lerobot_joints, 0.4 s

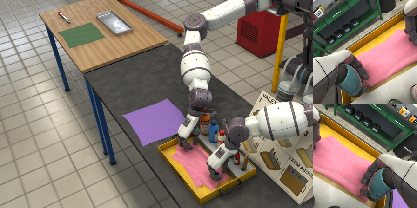R joints 88 20 -101 76 57 -63 73, 783 20 29, -20 2 -98, 98 -7 -20, 9, tips 21 43 153, 30 73 155, 6 73 154. L joints 85 42 -95 80 64 -53 43, 790 235 30, -21 1 -98, -97 8 21, 10, tips 21 -43 153, 30 -74 155, 6 -73 154. Torso joints 555. Base. Camera 1509 1013 1288, -38 -68 -63, -83 55 -9
{"right_j1.pos": 88.0, "right_j2.pos": 19.8, "right_j3.pos": -101.2, "right_j4.pos": 76.4, "right_j5.pos": 57.2, "right_j6.pos": -62.5, "right_j7.pos": 72.8, "right_grip.pos": 8, "right_thumb_x.pos": 21.5, "right_thumb_y.pos": 43.4, "right_thumb_z.pos": 153.5, "right_index_x.pos": 29.7, "right_index_y.pos": 73.3, "right_index_z.pos": 154.8, "right_middle_x.pos": 6.2, "right_middle_y.pos": 72.5, "right_middle_z.pos": 154.5, "left_j1.pos": 84.6, "left_j2.pos": 42.1, "left_j3.pos": -95.1, "left_j4.pos": 80.2, "left_j5.pos": 63.8, "left_j6.pos": -53.5, "left_j7.pos": 43.4, "left_grip.pos": 9, "left_thumb_x.pos": 21.4, "left_thumb_y.pos": -43.1, "left_thumb_z.pos": 153.3, "left_index_x.pos": 29.7, "left_index_y.pos": -73.9, "left_index_z.pos": 154.7, "left_middle_x.pos": 6.2, "left_middle_y.pos": -73.4, "left_middle_z.pos": 154.2, "t1.pos": 555.4, "forward.pos": 0.0, "left.pos": 0.0, "turn_left.pos": 0.0}

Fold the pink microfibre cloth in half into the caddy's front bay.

{"right_j1.pos": 88.7, "right_j2.pos": 19.7, "right_j3.pos": -99.7, "right_j4.pos": 74.9, "right_j5.pos": 58.6, "right_j6.pos": -62.3, "right_j7.pos": 70.6, "right_grip.pos": 35, "right_thumb_x.pos": 21.4, "right_thumb_y.pos": 25.3, "right_thumb_z.pos": 153.5, "right_index_x.pos": 30.2, "right_index_y.pos": 90.8, "right_index_z.pos": 154.7, "right_middle_x.pos": 6.2, "right_middle_y.pos": 89.9, "right_middle_z.pos": 154.5, "left_j1.pos": 85.8, "left_j2.pos": 41.9, "left_j3.pos": -94.3, "left_j4.pos": 78.6, "left_j5.pos": 66.6, "left_j6.pos": -53.9, "left_j7.pos": 40.3, "left_grip.pos": 36, "left_thumb_x.pos": 21.4, "left_thumb_y.pos": -24.7, "left_thumb_z.pos": 153.3, "left_index_x.pos": 29.4, "left_index_y.pos": -91.1, "left_index_z.pos": 154.4, "left_middle_x.pos": 6.2, "left_middle_y.pos": -91.4, "left_middle_z.pos": 154.1, "t1.pos": 555.9, "forward.pos": 0.1, "left.pos": 0.0, "turn_left.pos": 0.0}
